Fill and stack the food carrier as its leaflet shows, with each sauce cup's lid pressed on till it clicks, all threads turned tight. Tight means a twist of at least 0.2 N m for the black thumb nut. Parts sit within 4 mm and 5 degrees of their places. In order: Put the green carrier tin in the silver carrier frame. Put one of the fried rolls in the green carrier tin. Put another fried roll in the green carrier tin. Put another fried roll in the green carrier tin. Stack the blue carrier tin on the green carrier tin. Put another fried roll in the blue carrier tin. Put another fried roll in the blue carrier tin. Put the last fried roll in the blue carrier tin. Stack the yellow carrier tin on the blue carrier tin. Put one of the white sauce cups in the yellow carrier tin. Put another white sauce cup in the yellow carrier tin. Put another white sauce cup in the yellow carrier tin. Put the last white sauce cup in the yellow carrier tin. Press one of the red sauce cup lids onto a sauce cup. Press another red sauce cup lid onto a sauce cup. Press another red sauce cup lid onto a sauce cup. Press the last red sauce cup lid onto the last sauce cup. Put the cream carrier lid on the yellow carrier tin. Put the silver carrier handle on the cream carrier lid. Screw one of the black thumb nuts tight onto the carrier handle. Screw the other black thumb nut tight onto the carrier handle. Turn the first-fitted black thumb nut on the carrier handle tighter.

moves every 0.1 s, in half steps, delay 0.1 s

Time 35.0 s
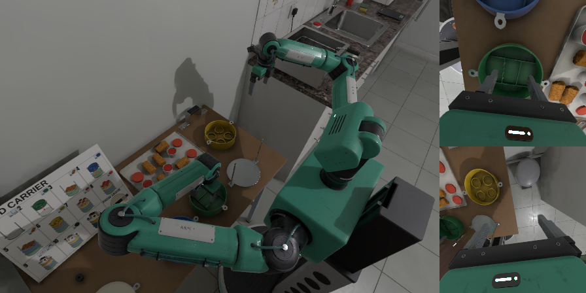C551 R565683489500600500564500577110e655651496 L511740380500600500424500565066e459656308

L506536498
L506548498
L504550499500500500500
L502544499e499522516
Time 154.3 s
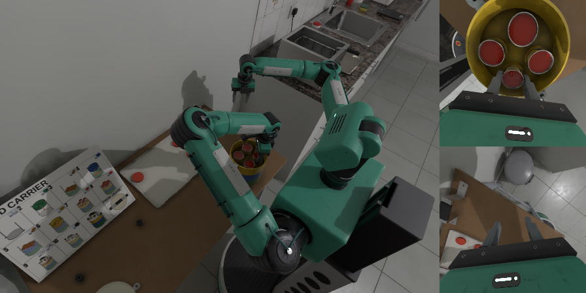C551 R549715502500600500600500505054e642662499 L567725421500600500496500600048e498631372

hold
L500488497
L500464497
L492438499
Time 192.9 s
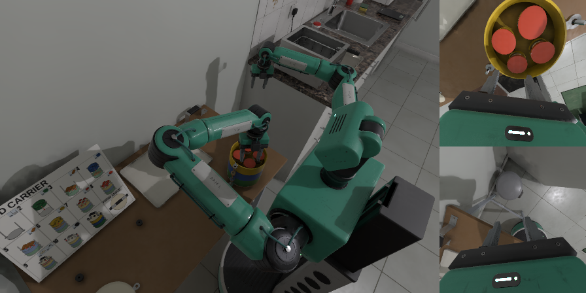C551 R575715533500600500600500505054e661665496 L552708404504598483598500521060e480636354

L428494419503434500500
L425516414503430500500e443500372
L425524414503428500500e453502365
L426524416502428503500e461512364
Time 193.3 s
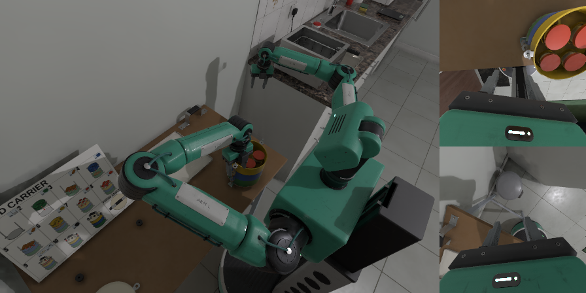C551 R575715533500600500600500505054e661665496 L536710386511599489574499567060e468634325

L424524417502428503500e472518358
L423524418500428503500e480520352
L423524418500430503500e494528356
L421524417501430504500e503538349
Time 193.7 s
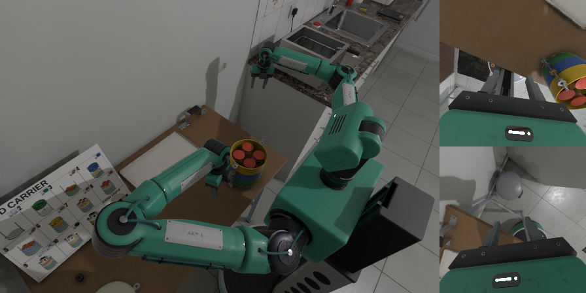C551 R575715533500600500600500505054e661665496 L519715368513599497528500596060e464639293

L423524415501430504500e516546349
L422524414498428504500e527554354
L421524417498430504500e538562362
L420524418498430504500e549568370
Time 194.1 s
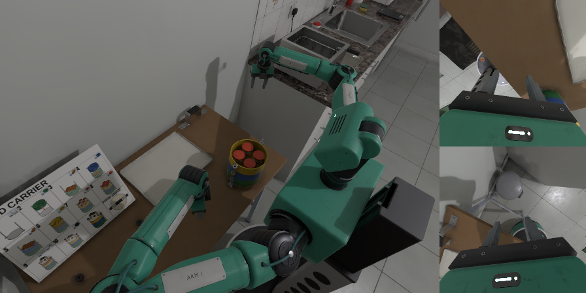C551 R575715533500600500600500505054e661665496 L502721349511599504473499596060e470652259

L419524416498430504500e559572382
L419524416496430505500
L420524415495428504500
L420524415495428504500
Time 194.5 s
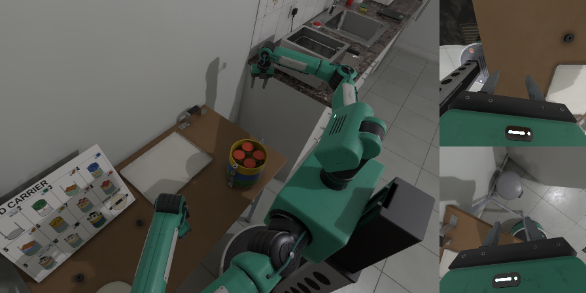C551 R575715533500600500600500505054e660665496 L485726331506600507427500568060e485669234

L417524415495430504500
L419524413494430502500
L419524413494428502500e552548463
L420522415494430502500e546540468
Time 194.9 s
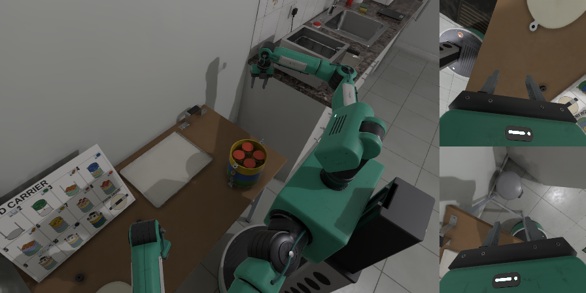C551 R575715533500600500600500505054e660665496 L467732312502600506402501520060e500681222

L419522413496430501500e539528475
L420524412496430501500e529514483
L419522413494428502500e517514492
L420522415494428499500
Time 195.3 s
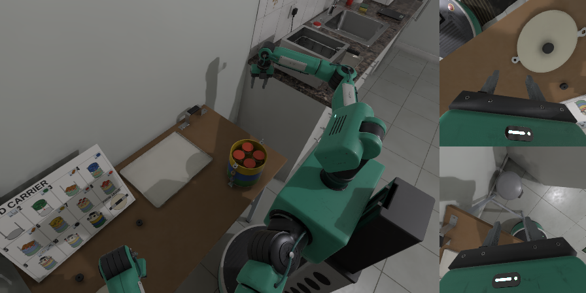C551 R575715533500600500600500505054e660665496 L452737296500600504404501473060e506686218

L423520418494432499500
L437516430496444501500
L455510451497462500500e494496502
L475502474498480501500e494502505
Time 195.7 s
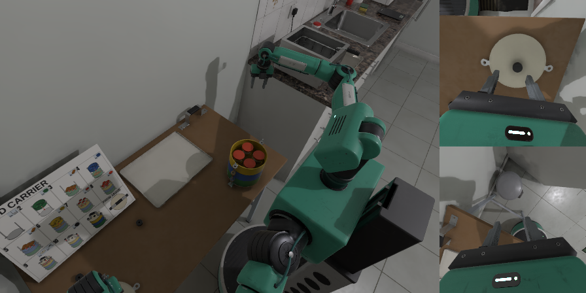C551 R575715533500600500600500505054e660665496 L437742278501600501428501430060e508686217

L491498492498494501500
hold
hold
hold
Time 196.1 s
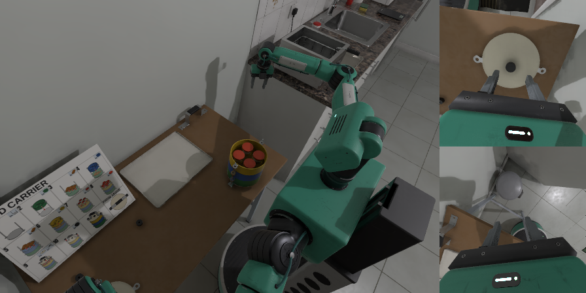C551 R575715533500600500600500505054e660665496 L436742277500600500430501428060e508687218

hold
L501496502
L502496503
hold
hold
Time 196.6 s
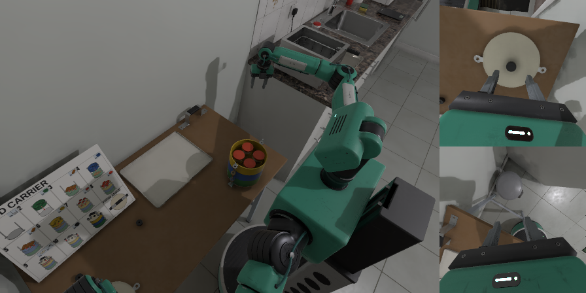C551 R575715533500600500600500505054e660665496 L436742278500600500430500428060e507687218

hold
L502498499500500500482
hold
hold
hold
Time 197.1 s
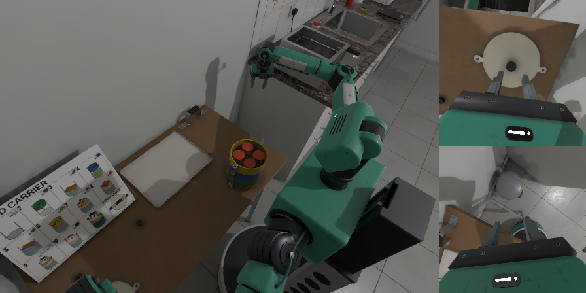C551 R575715533500600500600500505054e660665496 L436742278500600500430500428042e507687218

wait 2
L509524498
L514550499e502486496
L512556499e499484498
L506548501e491480502
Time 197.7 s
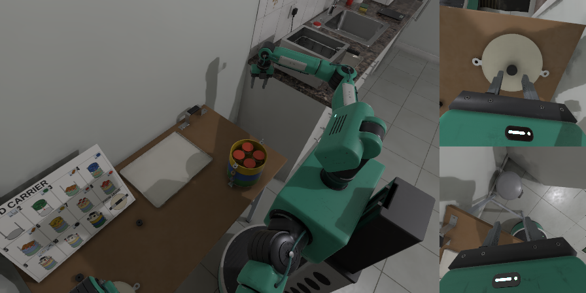C551 R575715533500600500600500505054e660665496 L437748278500600500430500428042e508685217

L502528499500500503500
hold
hold
L503498500
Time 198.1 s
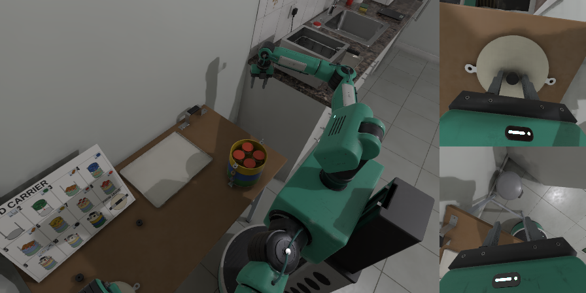C551 R575715533500600500600500505054e660665496 L438755278500600500430500429042e507683217

L501498502500500500460
L500498500500500500460
L502498499500500500466
hold
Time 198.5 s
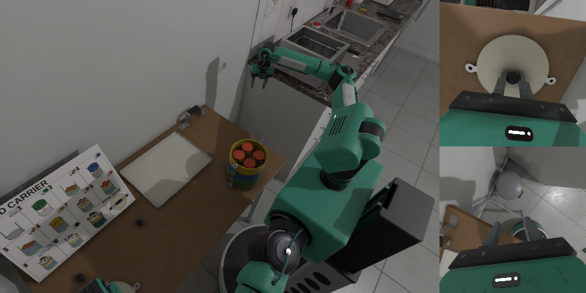C551 R575715533500600500600500505054e660665496 L438755278500600500430500429027e507683217

L502494499
L503468500
L506436505
L520412520e503508500
